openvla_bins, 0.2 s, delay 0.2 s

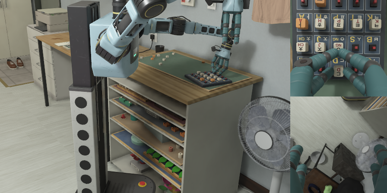R 289 -210 1122, -1 92 39, 15 -38 91, 112, tips 19 -66 131, 19 66 131, -19 66 131, -19 -66 131. L 405 -145 1852, -32 92 23, -40 -36 84, 0, tips 19 6 130, 19 -7 130, -19 -15 131, -19 15 131. Base. Camera 636, 1 -92 -39

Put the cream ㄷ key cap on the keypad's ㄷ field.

128 128 128 128 128 128 255 128 128 128 128 128 128 128 128 128 128 128 128 128 128 128 128 128 130 0 128 128 128 128 128 128 128 128 128 128 128 128 128 128 128
